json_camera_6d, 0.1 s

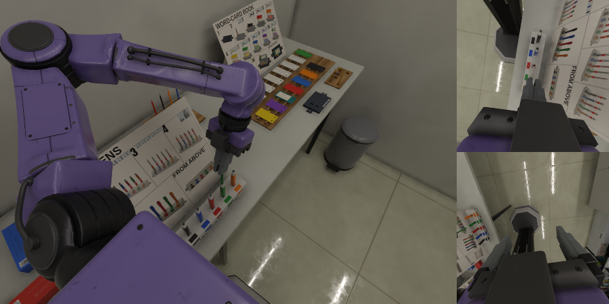R 346 84 257, 0 59 81, 81 48 -34, 94. L -19 38 545, -22 79 57, -78 -50 39, 4. Base. Head 36 54. Camera 673, 0 -59 -81
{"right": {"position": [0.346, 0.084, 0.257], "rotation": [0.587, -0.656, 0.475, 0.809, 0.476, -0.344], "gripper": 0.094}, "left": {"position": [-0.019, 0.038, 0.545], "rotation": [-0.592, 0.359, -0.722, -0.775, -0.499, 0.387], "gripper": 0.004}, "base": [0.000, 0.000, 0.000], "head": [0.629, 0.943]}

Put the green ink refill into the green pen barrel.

{"right": {"position": [0.346, 0.084, 0.257], "rotation": [0.587, -0.655, 0.475, 0.809, 0.476, -0.344], "gripper": 0.094}, "left": {"position": [-0.018, 0.060, 0.576], "rotation": [-0.592, 0.362, -0.720, -0.776, -0.497, 0.388], "gripper": 0.000}, "base": [0.000, 0.000, 0.000], "head": [0.626, 0.941]}
